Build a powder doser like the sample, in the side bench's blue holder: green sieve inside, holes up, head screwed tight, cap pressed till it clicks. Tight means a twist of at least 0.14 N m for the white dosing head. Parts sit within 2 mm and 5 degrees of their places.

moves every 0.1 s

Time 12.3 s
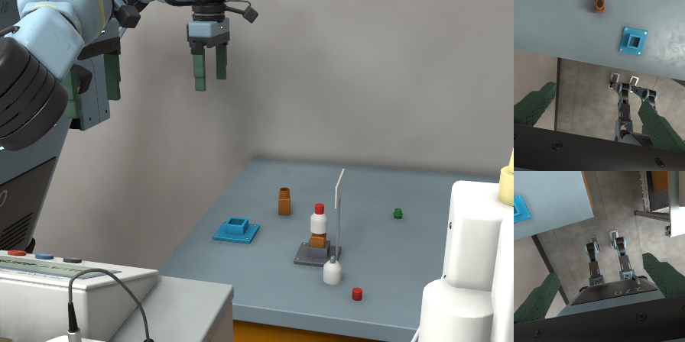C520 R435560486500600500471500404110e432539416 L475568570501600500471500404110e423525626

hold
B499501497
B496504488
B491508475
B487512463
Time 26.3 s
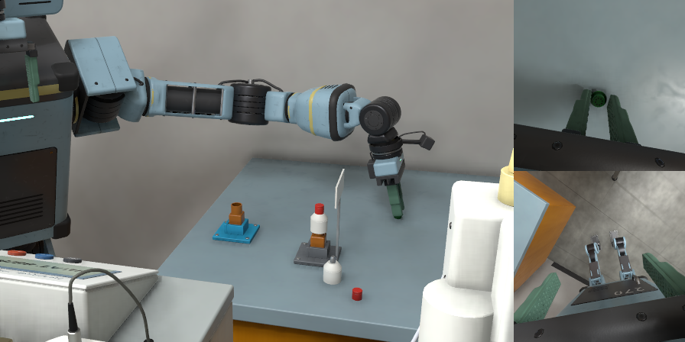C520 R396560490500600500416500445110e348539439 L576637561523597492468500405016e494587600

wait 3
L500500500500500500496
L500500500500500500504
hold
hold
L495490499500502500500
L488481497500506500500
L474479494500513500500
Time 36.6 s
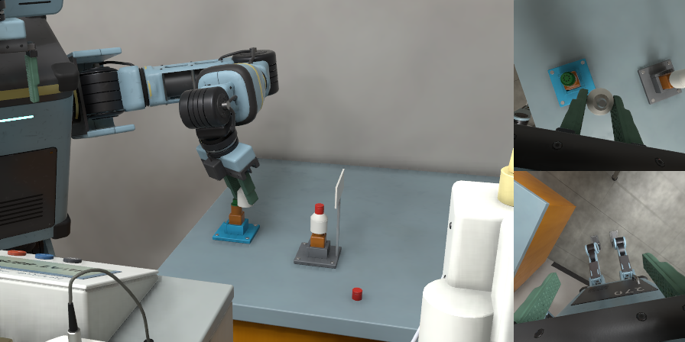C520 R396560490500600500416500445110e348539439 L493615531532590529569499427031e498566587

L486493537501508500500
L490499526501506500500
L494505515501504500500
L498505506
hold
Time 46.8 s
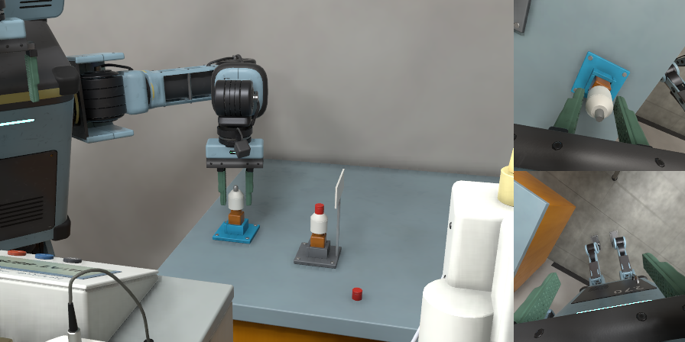C520 R396560490500600500416500445110e348539439 L489624541500600500400500493040e487575618

L500500500500448500500
L500500500500449500500
L500500500500449500500
Re500500499 L500500500500449500500e501503499
L500500500500449500500
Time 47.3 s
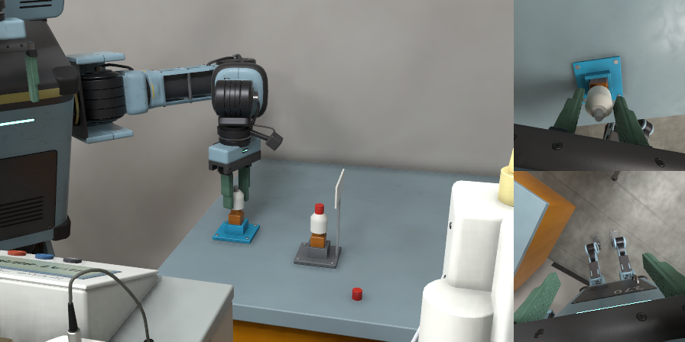C520 R396560490500600500416500445110e348539439 L488624541500600500449500414040e487576618

L501500499500448500500
L500501500501452500500
L500500500500471500500
L500500500500490500500
hold
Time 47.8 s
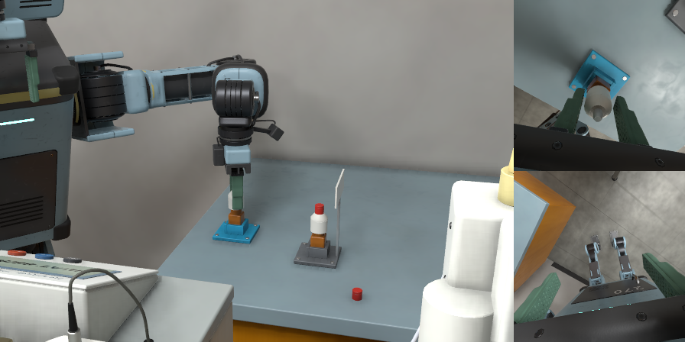C520 R396560490500600500416500445110e348539439 L489624541500600500513500401040e487576618

hold
L500500500500500500488
hold
hold
hold
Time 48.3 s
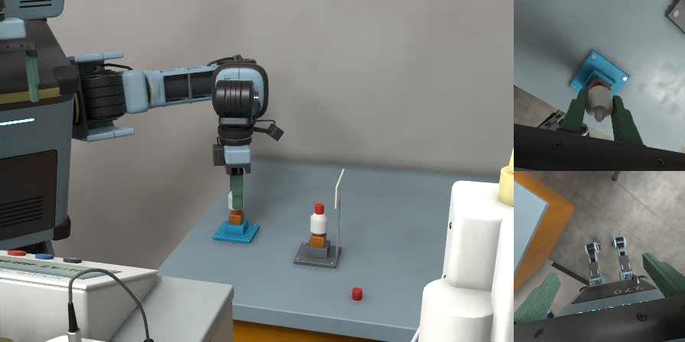C520 R396560490500600500416500445110e348539439 L489624541500600500513500401031e487576618

L500500500500504500500
L500500500500522500496
L500500500500541500500
L500500500500549500500
L500500500500551501500
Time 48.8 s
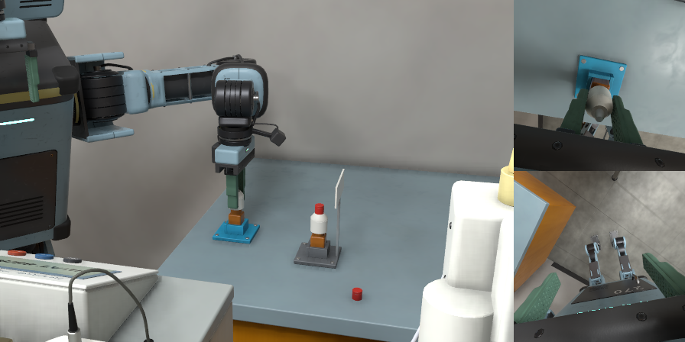C520 R396560490500600500416500445110e348539439 L489624541500600500463500407031e487575618

L500500500500552501500
L500500500500551500500
L500500500499551500500
L500500500499551500500
L500500500500551500500
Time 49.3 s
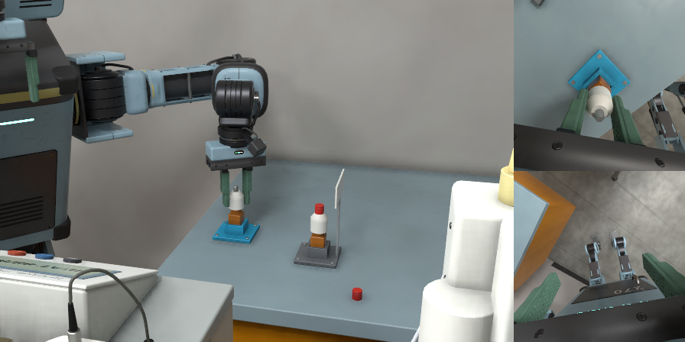C520 R396560490500600500416500445110e348539439 L488624541500600500402500478031e487575618

L500500500500552500500
L500500500500552500500
L500500500500551500500
L500500500500500500500
hold
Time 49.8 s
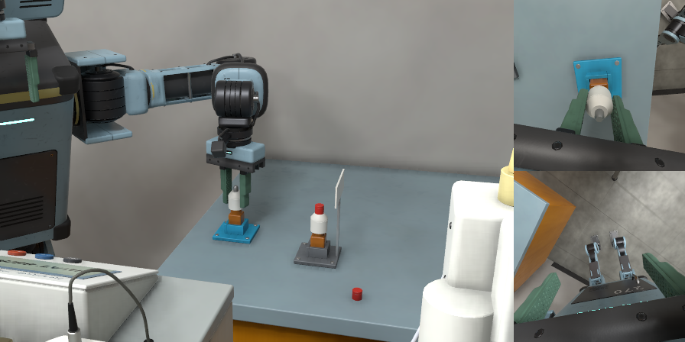C520 R396560490500600500416500445110e348539439 L488624541500600500410500544031e487575618

hold
hold
hold
L500500500500503500500
R502500497e497497500 L500500500500521500500
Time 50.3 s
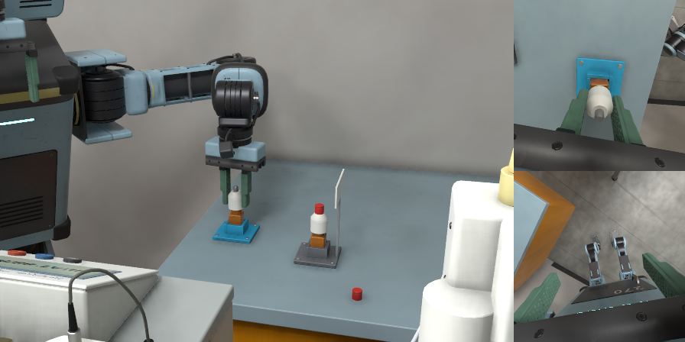C520 R396560490500600500417500445110e348539439 L488624541500600500409500542031e487575618

R504500493e495495500 L500500500500539500500
R506500489e492494499 L500500500500547500500
R508500487e490491500 L500500500500549501500
R508500488e493492501 L500500500500548501500
R507500489e495494501 L500500500499549500500
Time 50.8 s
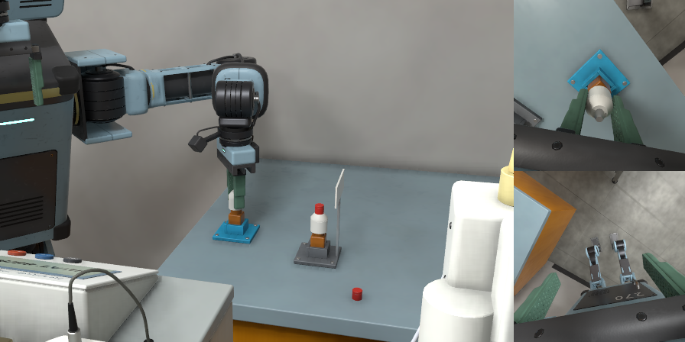C520 R400560484500600500417500445110e344536439 L488624541500600500476499597031e487575618

R506500491e496495501 L500500500499549500500
R504500493e495495501 L500500500500549501500
L500500500500549501500
L500500500499549500500
L500500500499548500500
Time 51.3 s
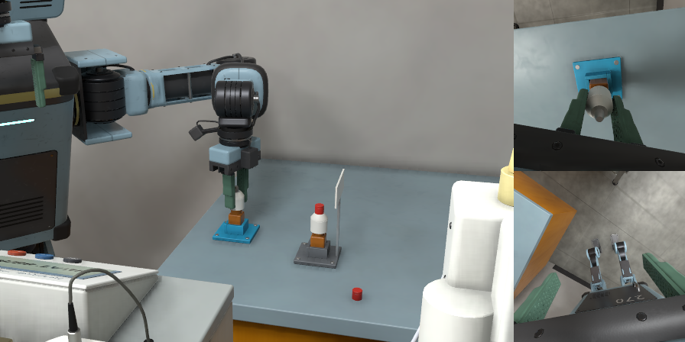C520 R401560482500600500416500445110e343534439 L489624541500600500564500577031e487575618

R500500500 L500500500500549501500
L500500499500549501500
L499500500500545501500
L499500500499528500500
L499500500499510500500
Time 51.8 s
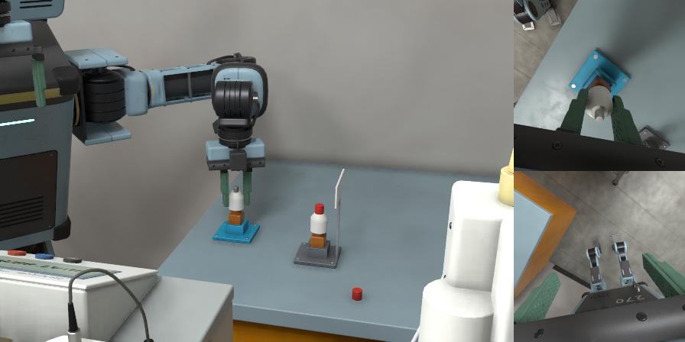C520 R401560482500600500416500445110e343534439 L489624541501600500599499517031e487574618

hold
hold
L500500499500500501514
L500500500500500501509
L500500500
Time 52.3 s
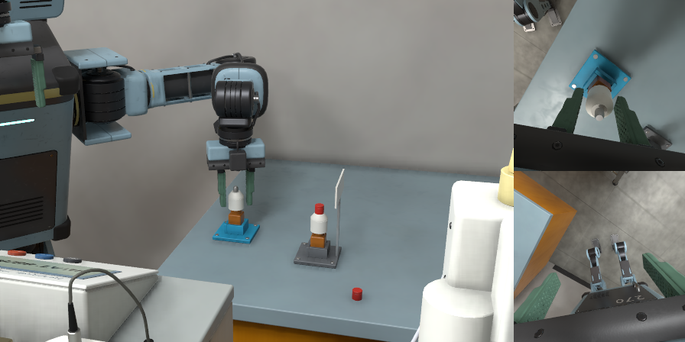C520 R401560482500600500416500445110e343534439 L488624541500600500599500516040e487574618

hold
L500500500500496500500
L500500500500478500500
L500500500501459500500
L500500500501450500500
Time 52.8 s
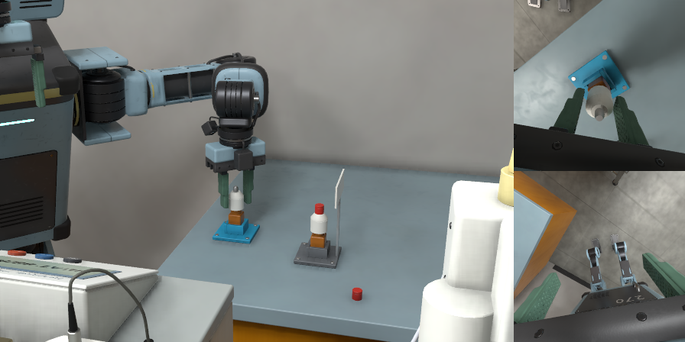C520 R401560482500600500416500445110e343534439 L488624541499600500583500556040e487574618

L500500500500449499500
L500500500500449499500
L500500500500449500500
L500500500500449500500
Re500499500 L500500500501449500500e501504499
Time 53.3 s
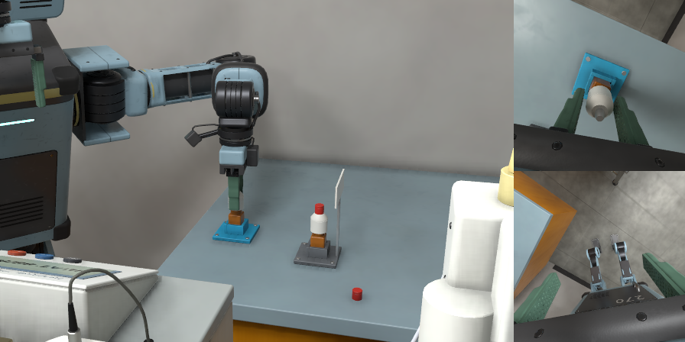C520 R401560482500600500416500445110e343534439 L488624541500600500501500600040e486574618

L500500500501449500500
L500500500501446499500
L500501500501448499500
L500500500500449500500
L500499500500449500500
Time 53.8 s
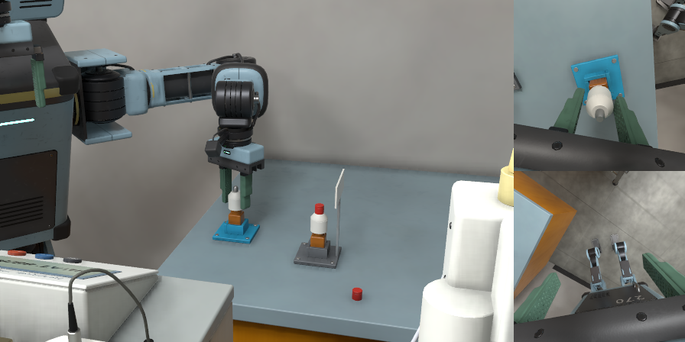C520 R401560482500600500416500445110e343534439 L488624541500600500418500557040e487575618

L500500500500448500500
L500500500500449499500
L500500500501449500500
L500500500501449500500
L500500500500448500500
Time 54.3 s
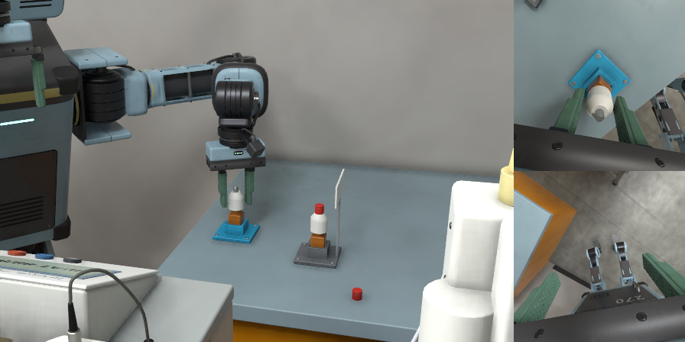C520 R401560482500600500416500445110e343534439 L488624541500600500407500464040e487574618

L500500500500449499500
L500500500500449499500
L500500500500449500500
L500500500500449500500
Re500499500 L500500500501449500500e501504499
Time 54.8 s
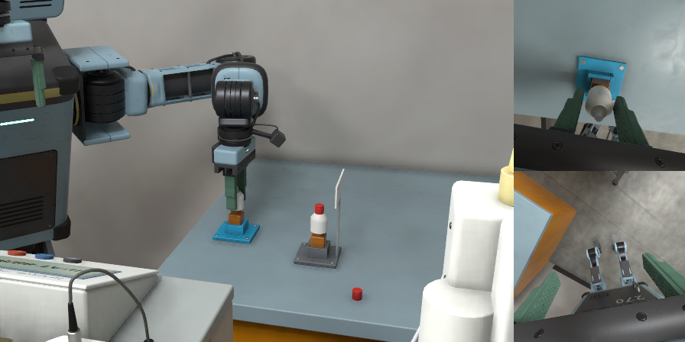C520 R401560482500600500416500445110e343534439 L488624541500600500477500403040e487574618

L500500500501452500500
L500499499500468500500
L499501500500488500500
L500500500
hold
L500500500500501500488
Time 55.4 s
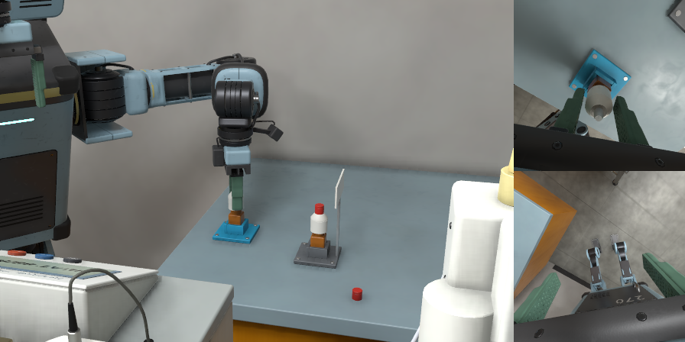C520 R401560482500600500416500445110e343534439 L488624541500600500514500401040e487575618

hold
L500500500
L500500500500500500494
L500500500500503500500
L500500500500522500500
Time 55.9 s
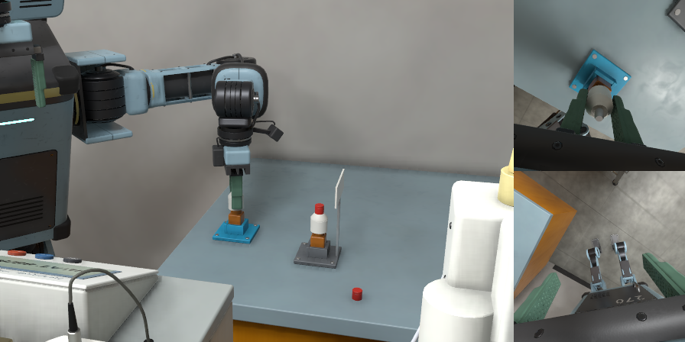C520 R401560482500600500416500445110e343534439 L488624541500600500512500401031e487575618

L500500500500541500500
L500500500500550501500
L500500500499551501500
L500500500499551500500
L500500500500551500500
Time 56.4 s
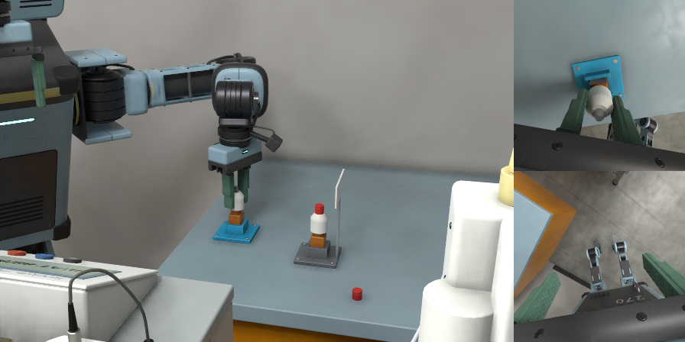C520 R401560482500600500416500445110e343534439 L488624541500600500431500428031e487574618

L500500499500552501500
L500500499500552501500
L500500500499551500500
L499500500499551500500
L499500500500552501500
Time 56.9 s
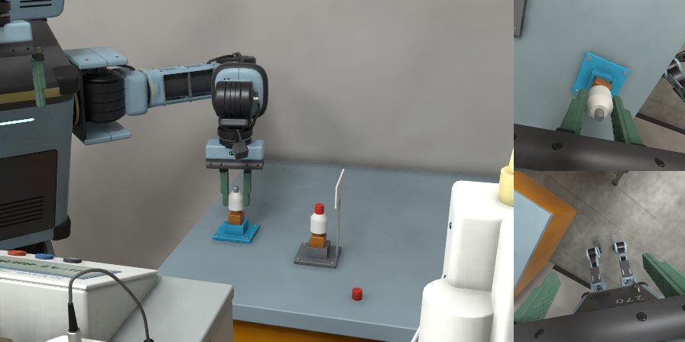C520 R401560482500600500416500445110e343534439 L489624541500600500401500517031e487574618

L500500499500552501500
L500500500500551501500
L499500500499551501500e501503500
L499500500499552501500
L499500500500551501500
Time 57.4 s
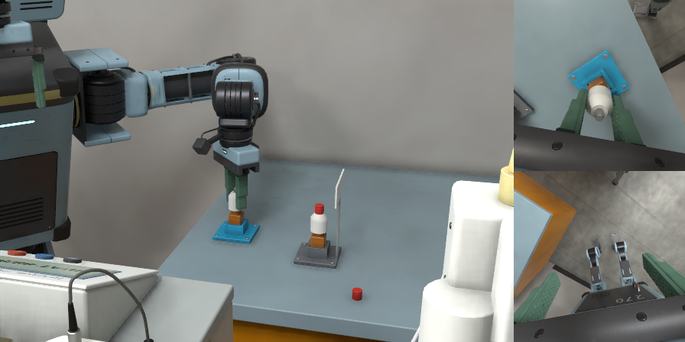C520 R401560482500600500416500445110e343534439 L489624541500600500460500592031e487575618

L499500500500551501500
L499500500500552501500
L499500500500552501500
L499500500500551501500
L500500500499551501500
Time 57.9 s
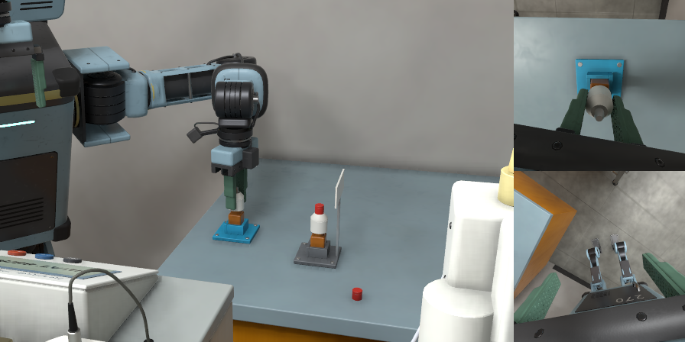C520 R401560482500600500416500445110e343534439 L489624541500600500553499585031e487574618

L500500500499551501500
L500500500500551501500
L499500500500548500500
L500500500500530500500
L500500500500511500500
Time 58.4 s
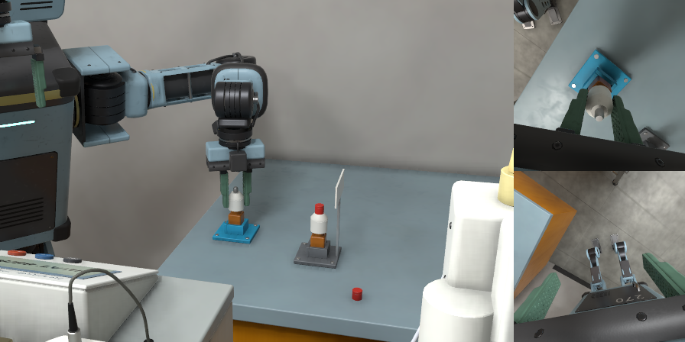C520 R401560482500600500416500445110e343534439 L488624541500600500599500517031e487574618

hold
hold
L500500500500500500515
L500500500500500500509
hold
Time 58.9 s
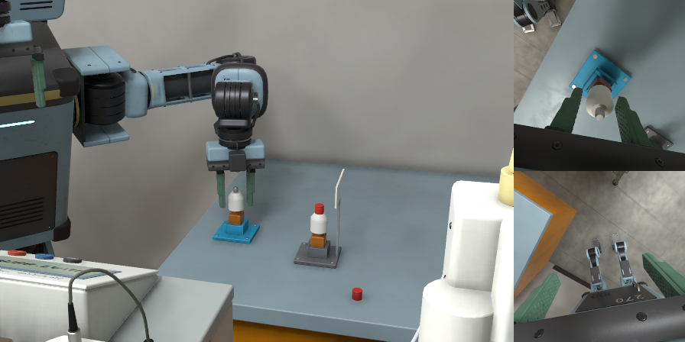C520 R401560482500600500416500445110e343534439 L488624541500600500599500515042e487574618

hold
L500500500500496500500
L500500500500478500500
L500500500500459500500
L500500501500451500500
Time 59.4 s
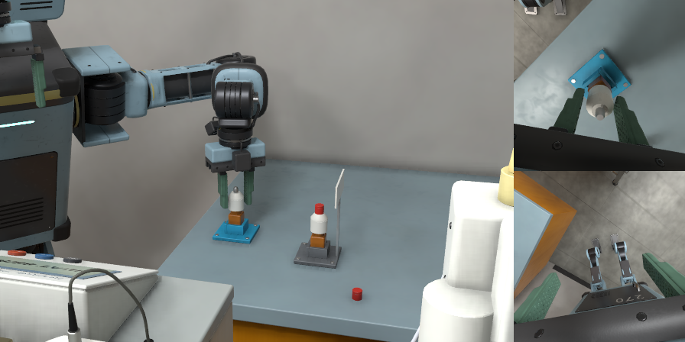C520 R401560482500600500416500445110e343534439 L488624541500600500589500546040e487574618

L500500501500449500500
L500500500501449500500
L500500500501449500500
L500500500500449499500
L500500500500449499500
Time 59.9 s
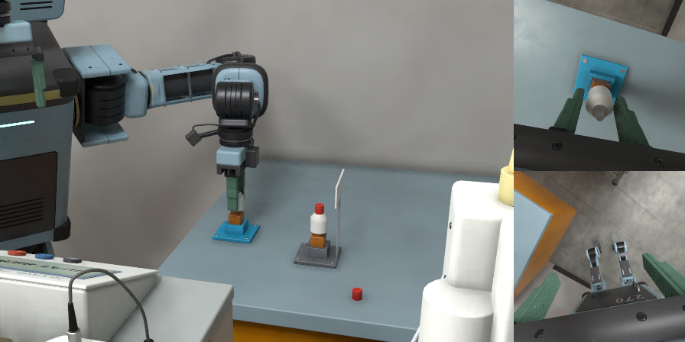C520 R401560482500600500416500445110e343534439 L488624541500600500512500599040e486573618

L500500500501449500500
L500500500501449500500
L500500500500448499500
L500500500500449499500
L500500500500449500500
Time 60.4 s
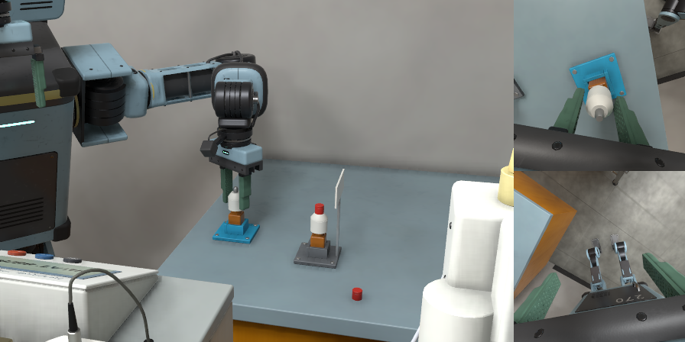C520 R401560482500600500416500445110e343534439 L488624541500600500425500566040e486573618

L500500500500449500500e502503499
L500500500501449500500
L500500500500449500500
L500500500500449500500
L500500500501449500500
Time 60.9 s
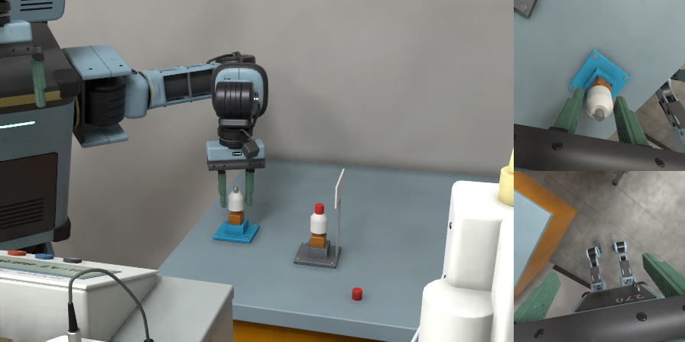C520 R401560482500600500416500445110e343534439 L488624541500600500403500475040e486574618

L500500500501449500500
L500501500500449499500
L500500500500448499500
L500499500500449500500
L500500500500449500500
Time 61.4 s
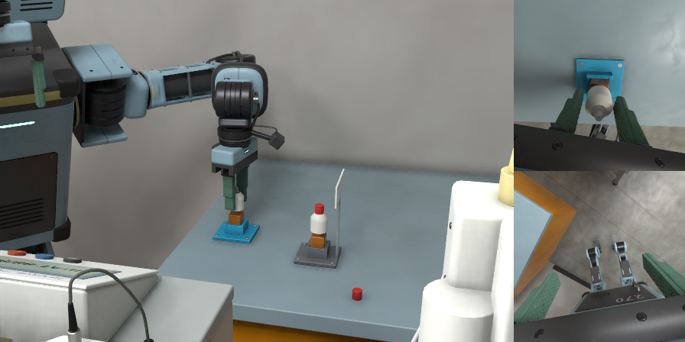C520 R401560482500600500416500445110e343534439 L488624541500600500466500406040e487573618

L500501500500452500500
L500500500500471500500
L500500500500490500500
hold
hold
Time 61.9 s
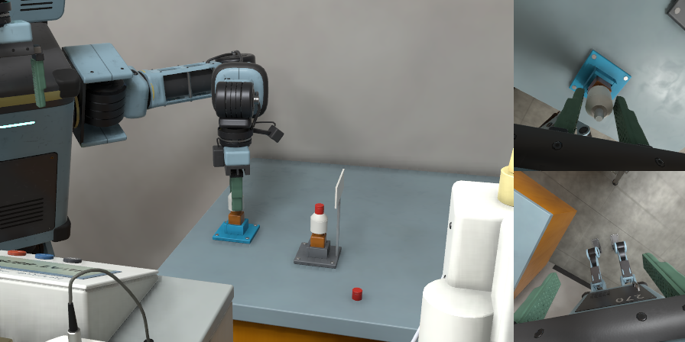C520 R401560482500600500416500445110e343534439 L488624541500600500511500401040e486573618

L500500500500500500487
hold
hold
hold
L500500500500512500500
